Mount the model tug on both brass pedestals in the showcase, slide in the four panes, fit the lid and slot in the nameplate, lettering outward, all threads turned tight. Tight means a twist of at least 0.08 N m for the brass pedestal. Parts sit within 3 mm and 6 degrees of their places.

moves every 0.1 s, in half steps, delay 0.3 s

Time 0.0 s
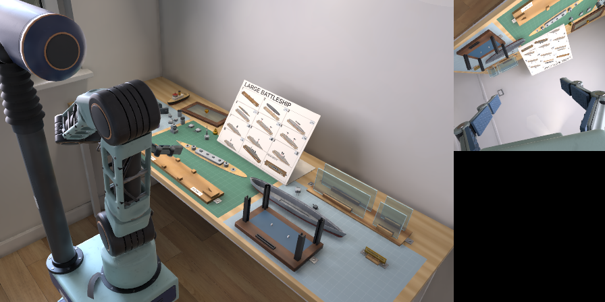C534 R467644485578534553448487584138e462577391

hold
R500496500
R500484500e500484500
R500468500e499466502
R500456500e501458498
R500450500e503460495
R500450500e503460495
R500458500e500458500
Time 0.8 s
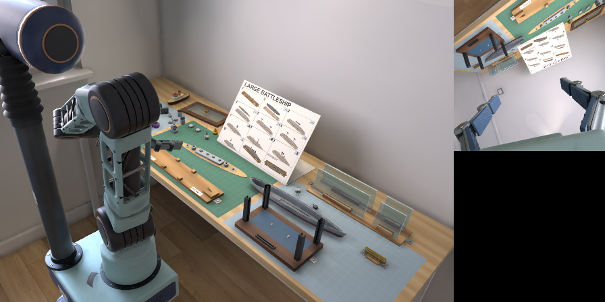C534 R467639485578534553448487584138e463573390

R500462500e499458502
R500460500e500460500
R500460500e500460500
R500462500e499460502
R500472500e496458507
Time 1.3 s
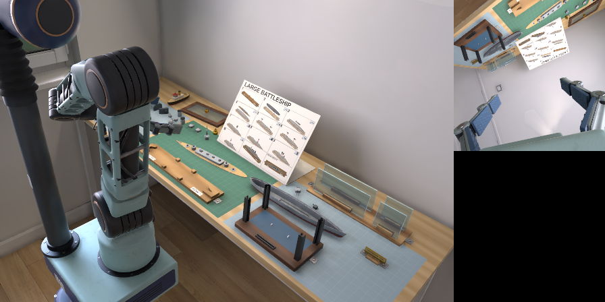C534 R467626485578534553448487584138e463562390

Re495470509
hold
R500500500
hold
hold
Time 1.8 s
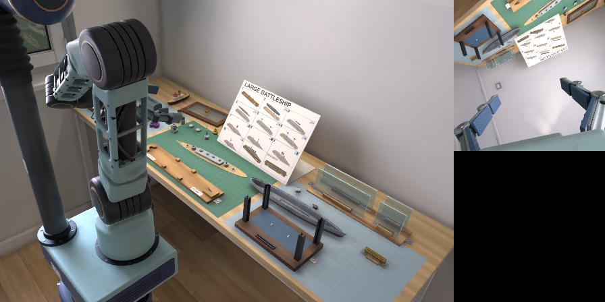C534 R467620485578534553448487584138e462552391

hold
R504502497499502502500
R516512493499508506500
R531526485496518511500
R544538474495530518500
R555550459494540524500
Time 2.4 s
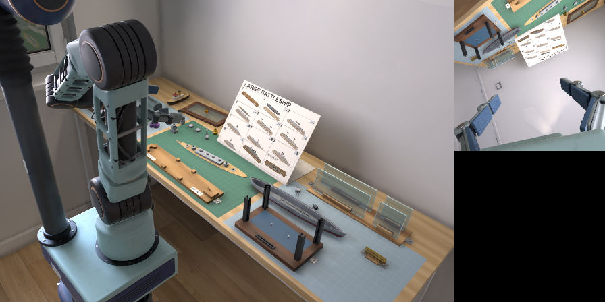C534 R467620485578534553448487585138e462552391

R562562445493550528500e493496517
R562570429495562534500e495494522
R556576415496572537500e491494520
R544576403498580537500e489496519
R529576395501592539500e491496520
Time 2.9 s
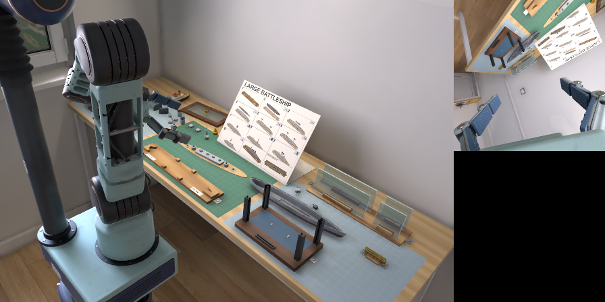C534 R479631476582551526480484597138e460551393

R507572396504598539500e493496521
R488562406507604536500e496496520
R472554418508610534500e496496520
R464544437510614531500e497496519
R460534460511616526500e498498517
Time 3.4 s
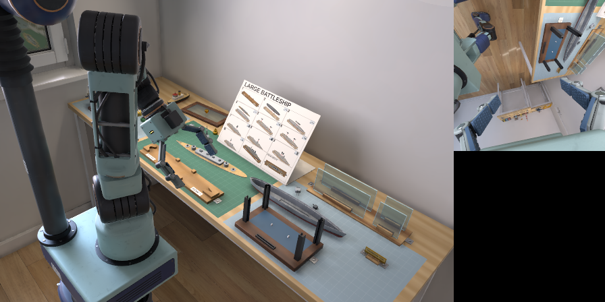C534 R488652449554578468560491579138e458550399

R464524482511614522500e498498515
R476516503511612517500e499498513
R492510514511610513500e500498512
R510504524512604511500e500498509
R525500525511596509500e501500507
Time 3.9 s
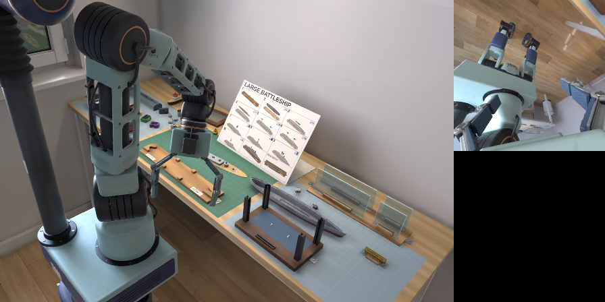C534 R480663435489588454599510494138e457550404

R536498522508588507500e502500505
R543496517506578506500e503500504
R548494513507568504500e501500503
R544494506506554501500
R537496502504542500500
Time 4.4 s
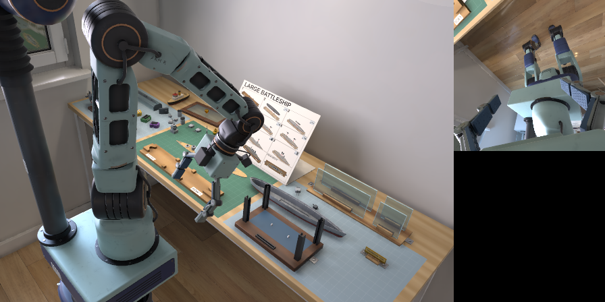C534 R482664441450587498548525416138e457549408

R527498501502528501500
R515498502500516500500
hold
R501500498
hold
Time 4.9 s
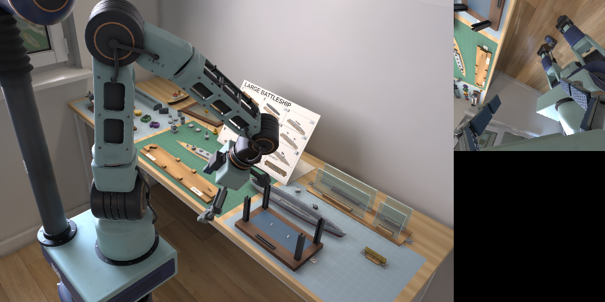C534 R494663443455584530495531405138e457549410

hold
hold
R501500503500498500500
R500502512499494497500
R500504525496490495500
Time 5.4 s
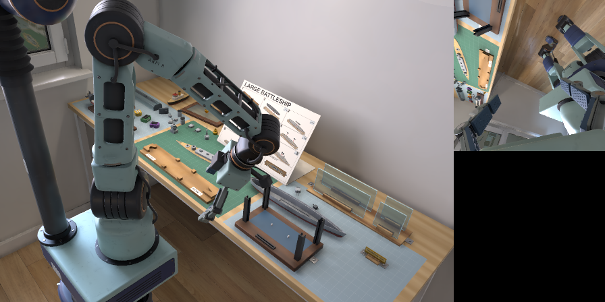C534 R494663443456584531492531405138e457549409

R499506534492486493500
R497510546490482492500e498502549
R491516557490478492500e499504559
R485522565489476494500e501506564
R474530572490474497500e502510570
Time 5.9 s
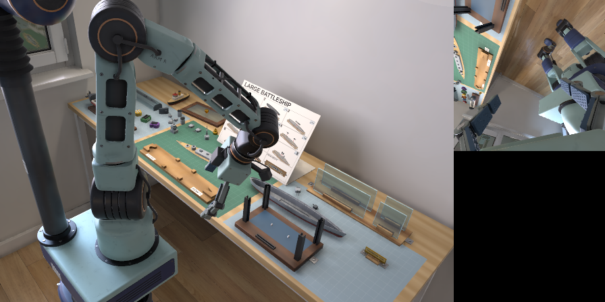C534 R495663447457587525500528404138e457549414

R461538574492472498500e501514573
R450544573493470501500e501518572
R439548569494472503500e503522568
R433550563494474506500e504524564
R426548555496474507500e504524559
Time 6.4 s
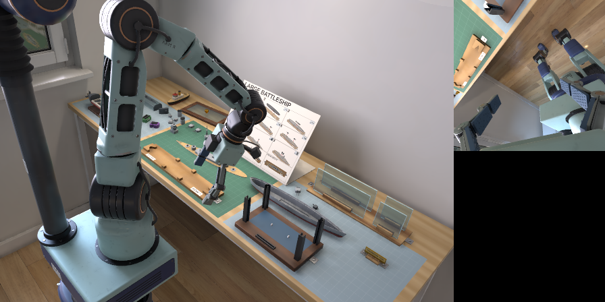C534 R489670466457590505525517405138e458552433

R426546543495478509500e505522553
R431540535497482510500e505522544
R443530525500486509500e505518532
R455522516501490507500e504512523
R472514510500496504500e502508513
